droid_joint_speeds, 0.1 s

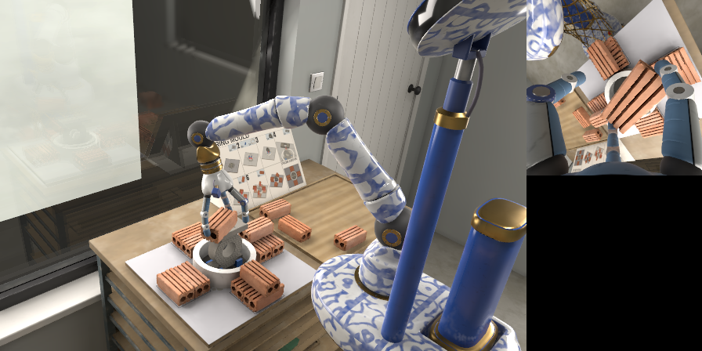R joints -17 37 18 79 -7 86 14, 447 225 264, -32 -14 -94, 87 35 -35, 117, tips 0 -54 147, 66 32 150, -64 33 150. Torso joints 588. Base. Camera -384 961 984, 62 -64 -46, -69 -72 7

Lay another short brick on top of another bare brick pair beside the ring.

[-0.37, 0.52, -0.11, -0.78, 0.28, 0.11, 0.95, 0.28, 0.000, 0.000, 0.000, 0.000, 0.000, 0.000, 0.000, 0.000, 0.000, 0.000, 0.000, 0.000, 0.00]
